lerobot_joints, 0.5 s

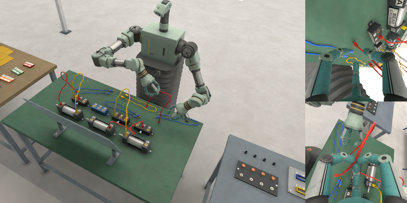R joints 83 16 -80 115 -122 65 -92, 408 152 281, 6 70 -71, 100 -9 0, 6, tips 0 -12 132, 8 6 132, -9 7 131. L joints 9 32 12 120 123 -135 -115, 398 263 113, 20 -58 -79, 95 -8 31, 40, tips 0 29 147, 24 -14 147, -24 -14 146. Torso joints 437. Base. Camera 1346 515 1234, -65 -27 -71, -44 90 6
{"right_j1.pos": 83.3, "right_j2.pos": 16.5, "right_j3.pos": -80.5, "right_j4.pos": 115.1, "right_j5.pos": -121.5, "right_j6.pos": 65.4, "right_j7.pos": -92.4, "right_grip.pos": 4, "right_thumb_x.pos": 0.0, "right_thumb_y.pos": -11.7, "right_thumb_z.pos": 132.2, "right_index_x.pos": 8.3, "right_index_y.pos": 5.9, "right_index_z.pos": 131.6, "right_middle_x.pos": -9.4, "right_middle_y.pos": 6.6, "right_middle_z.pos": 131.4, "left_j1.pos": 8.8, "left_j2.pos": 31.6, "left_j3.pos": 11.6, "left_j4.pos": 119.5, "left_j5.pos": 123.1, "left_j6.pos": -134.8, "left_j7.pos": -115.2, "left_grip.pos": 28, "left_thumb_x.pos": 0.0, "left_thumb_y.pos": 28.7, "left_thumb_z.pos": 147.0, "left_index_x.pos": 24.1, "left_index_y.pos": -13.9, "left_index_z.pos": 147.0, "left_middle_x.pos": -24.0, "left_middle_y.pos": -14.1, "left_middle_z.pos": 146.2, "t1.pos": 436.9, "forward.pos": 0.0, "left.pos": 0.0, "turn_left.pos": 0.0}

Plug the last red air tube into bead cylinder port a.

{"right_j1.pos": 83.3, "right_j2.pos": 16.5, "right_j3.pos": -80.5, "right_j4.pos": 115.1, "right_j5.pos": -121.5, "right_j6.pos": 65.4, "right_j7.pos": -92.5, "right_grip.pos": 0, "right_thumb_x.pos": 0.0, "right_thumb_y.pos": -8.4, "right_thumb_z.pos": 129.9, "right_index_x.pos": 4.6, "right_index_y.pos": 2.9, "right_index_z.pos": 129.0, "right_middle_x.pos": -5.4, "right_middle_y.pos": 3.6, "right_middle_z.pos": 128.4, "left_j1.pos": 13.9, "left_j2.pos": 27.4, "left_j3.pos": 2.1, "left_j4.pos": 109.6, "left_j5.pos": 122.8, "left_j6.pos": -139.4, "left_j7.pos": -124.3, "left_grip.pos": 29, "left_thumb_x.pos": 0.0, "left_thumb_y.pos": 28.5, "left_thumb_z.pos": 147.0, "left_index_x.pos": 24.4, "left_index_y.pos": -14.1, "left_index_z.pos": 147.1, "left_middle_x.pos": -24.3, "left_middle_y.pos": -14.3, "left_middle_z.pos": 146.3, "t1.pos": 436.9, "forward.pos": 0.0, "left.pos": -0.1, "turn_left.pos": 0.0}
